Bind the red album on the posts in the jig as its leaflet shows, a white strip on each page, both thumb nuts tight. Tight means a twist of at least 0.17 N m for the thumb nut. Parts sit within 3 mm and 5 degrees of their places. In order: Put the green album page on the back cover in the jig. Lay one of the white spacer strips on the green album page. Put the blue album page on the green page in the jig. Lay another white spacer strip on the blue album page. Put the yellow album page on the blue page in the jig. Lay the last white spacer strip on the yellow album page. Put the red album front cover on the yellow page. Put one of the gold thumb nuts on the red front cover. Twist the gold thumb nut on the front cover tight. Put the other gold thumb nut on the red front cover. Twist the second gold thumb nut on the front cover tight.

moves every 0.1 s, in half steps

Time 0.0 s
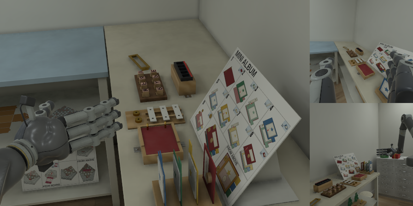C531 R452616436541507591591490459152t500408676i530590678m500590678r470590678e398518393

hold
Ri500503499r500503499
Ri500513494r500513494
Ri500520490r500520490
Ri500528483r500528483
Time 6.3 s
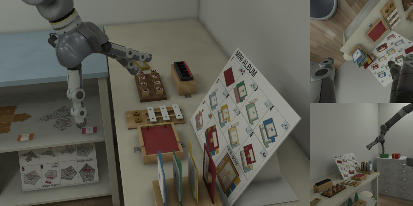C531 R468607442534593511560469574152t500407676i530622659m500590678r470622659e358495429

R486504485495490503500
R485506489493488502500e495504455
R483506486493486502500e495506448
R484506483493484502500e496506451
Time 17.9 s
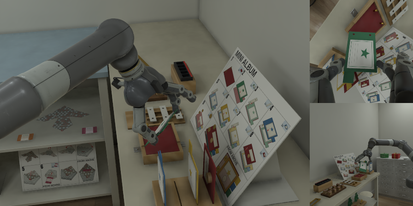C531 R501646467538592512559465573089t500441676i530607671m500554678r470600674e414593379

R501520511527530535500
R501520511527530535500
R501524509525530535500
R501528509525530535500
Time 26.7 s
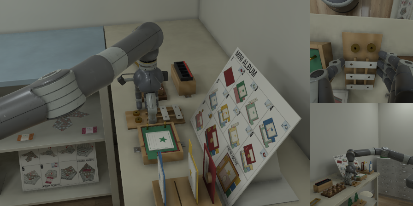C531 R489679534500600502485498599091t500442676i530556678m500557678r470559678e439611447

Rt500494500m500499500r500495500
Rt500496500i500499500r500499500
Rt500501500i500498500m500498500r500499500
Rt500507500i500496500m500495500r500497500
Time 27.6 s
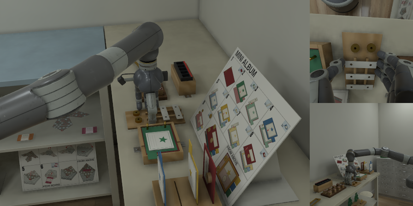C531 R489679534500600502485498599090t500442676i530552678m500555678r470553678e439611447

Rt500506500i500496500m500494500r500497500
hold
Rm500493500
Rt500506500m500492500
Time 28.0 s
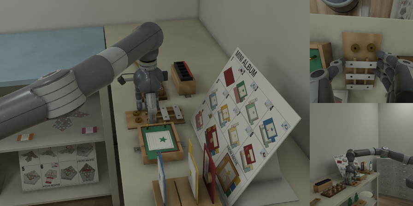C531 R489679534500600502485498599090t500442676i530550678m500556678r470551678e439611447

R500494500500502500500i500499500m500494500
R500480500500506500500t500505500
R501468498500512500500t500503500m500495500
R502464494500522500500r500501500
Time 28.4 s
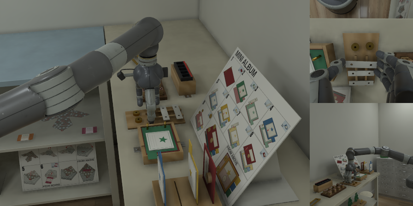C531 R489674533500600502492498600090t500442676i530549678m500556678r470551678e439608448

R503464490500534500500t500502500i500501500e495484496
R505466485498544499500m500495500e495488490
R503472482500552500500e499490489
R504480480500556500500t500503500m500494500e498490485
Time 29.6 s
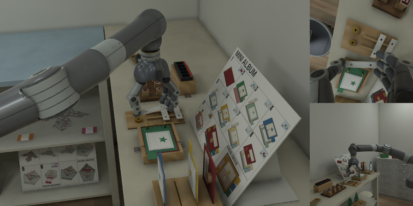C531 R493665520501600500592499540090t500442676i530549678m500556678r470551678e438604437

R507506477500546500500e502502482
R506504481500540500500e501502484
R502502486500528500500e502502488
Rm500494500
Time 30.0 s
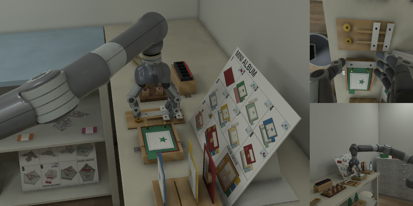C531 R494666516502600500599498515090t500442676i530550678m500556678r470551678e438604434

R501500498t500504500i500499500
hold
hold
R500500487m500495500
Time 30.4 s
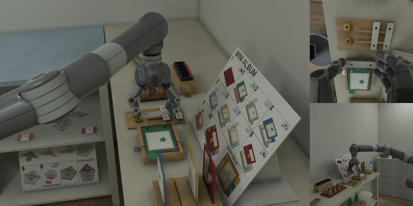C531 R494666516501600500599499516090t500442676i530549678m500556678r470551678e438604434

R501500475501502498500
R503500470t500503500
R505502470500500500500
R505504476
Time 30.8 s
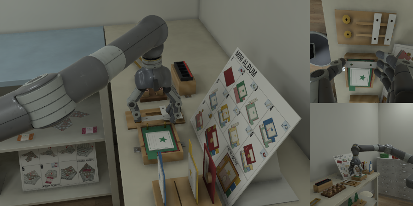C531 R495667509502600500599498515090t500442676i530549678m500556678r470551678e438604428

R503504482
R501504490
R500506494
R499510497
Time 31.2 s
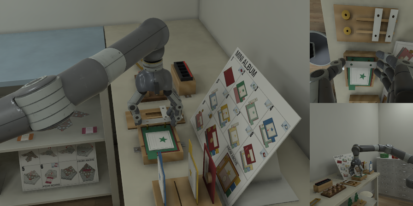C531 R495668507502600500599498515090t500442676i530549678m500556678r470551678e438604426

R500510500
R500510500
R500510500
R500510500
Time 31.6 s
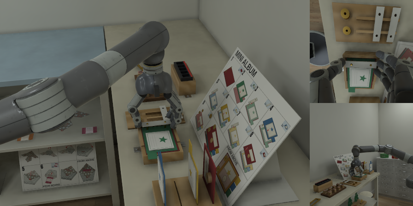C531 R495670507502600500599498515090t500442676i530549678m500556678r470551678e438605425

R500508500e505510497
hold
R501502498
hold
hold
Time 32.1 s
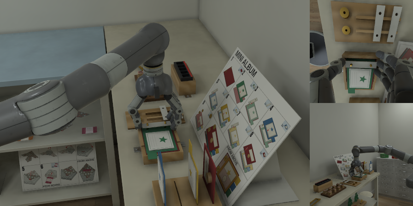C531 R495671507502600500599498515090t500442676i530549678m500556678r470551678e439606425

R499500502
hold
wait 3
Rt500501501i500505501m500497501r500504501
Rt500492503i500518501m500506502r500517501
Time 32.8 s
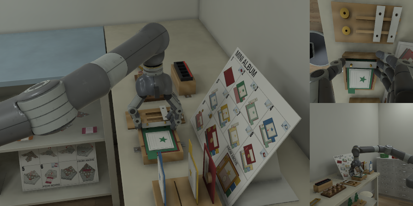C531 R495671507502600500599498515090t500442676i530550678m500556678r470552678e439606425

Rt500479503i500548495m500518502r500539499
Rt500470500i500561485m500531500r500560485
Rt500473498i500549482m500524499r500548483
Ri500525487m500514498
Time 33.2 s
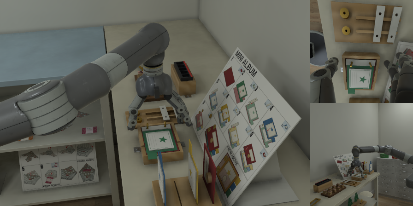C531 R495671507502600500599498515144t500415678i530610668m500583680r470609669e439606425

Rt500493498i500513491m500508498r500515488
Rt500497499i500509493r500510492
hold
R498488493500498500500t500507499m500491500
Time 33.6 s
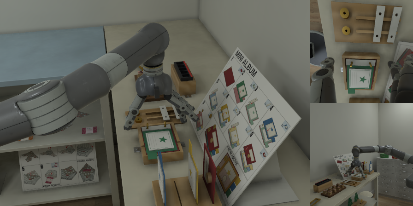C531 R495671507502600500599498515152t500407676i530622659m500590678r470624657e439606425

R498468485499496497500t500512500m500488500
R494452471496490492500t500510499m500489500
R488446457491482489500t500509499m500490499
R483450440486476483500t500507499m500489499e469452453
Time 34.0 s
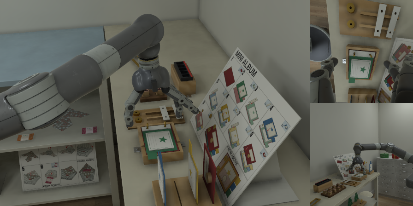C531 R494662501507600497597494523133t500420676i530621660m500576678r470625657e435598420

R478458430484468478500t500507500m500489500e461452438
R474466421480464475500t500507500m500495500e451448428
R473468418480462475500t500507499m500496500e443448426
R473470418480460475500t500505500m500499500e438452424
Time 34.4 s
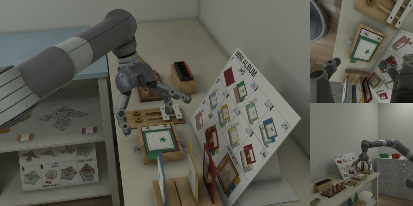C531 R489654485528595489585481550115t500428676i530621660m500566678r470625657e424587404

R475472417479460475500t500499500i500502498m500493500r500498502e432458422
R479474418479462475500t500499500i500503497m500499500r500501500e430466422
R483478421479462475500t500504500e430478422
R488482425480462475500i500503497m500497500r500499501
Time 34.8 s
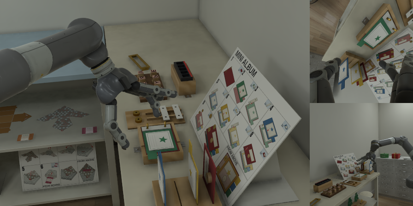C531 R484648467550585487561476576111t500429676i530621661m500564678r470625657e409580386

R493486427480462475500i500504496m500501500r500499500
R499490429479462475500i500503497
R500492431479462473500r500502498e426520421
R500492431481462473500i500503497r500505496e422536415
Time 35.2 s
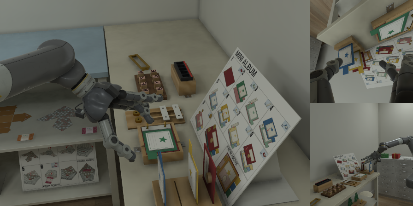C531 R484645451570572493530480593107t500433676i530619662m500564678r470620661e392582368

R500492427481462473500i500503497r500505496e414546413
R501492429481462473500i500503497e410554420
R501492435482464476500i500506494e410562426
R501492442484468478500
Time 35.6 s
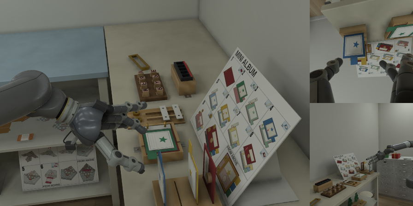C531 R484643436582557506498491600107t500433676i530618663m500564678r470624658e372594351

R501494450487472481500
R500496466491482487500
R501498484
R503500499499498497500
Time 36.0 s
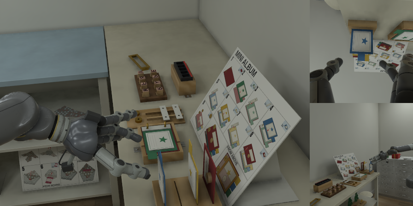C531 R484642429586549514484499599107t500433676i530619662m500564678r470623658e361602344

hold
R500500500
R506508502
R518522503
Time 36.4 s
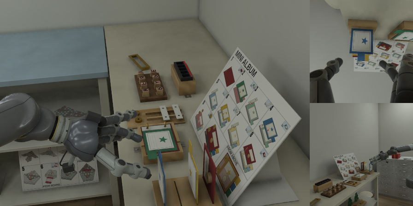C531 R485642429586549515483500599107t500433676i530619662m500564678r470623658e362602344

R528536504
R534542506
R536542507
R531538508
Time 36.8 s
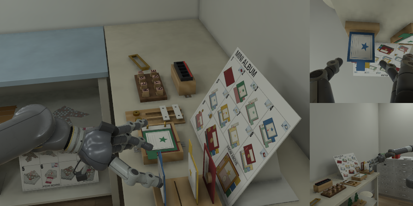C531 R492651430586549515483500599107t500433676i530619662m500564678r470623658e371606344

R525530506
R518520503
R510512501
hold
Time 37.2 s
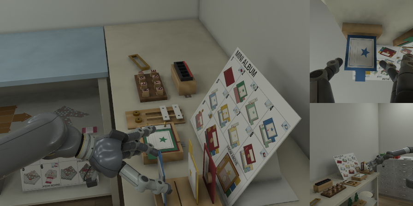C531 R497656431586549515483500599107t500433676i530619662m500564678r470623658e376609344

R502500501
hold
hold
Rt500508500m500492500
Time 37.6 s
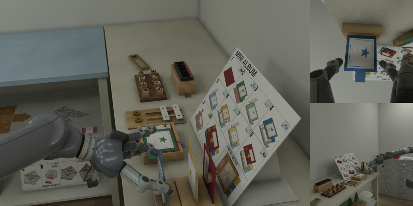C531 R497656431586549515483500599107t500433676i530619662m500564678r470623658e376609345

Rt500502500m500497500r500501499
Rt500504500i500503497m500493500r500499501
Rt500504500i500506495m500495500r500501499
Rt500507500m500495500r500502498
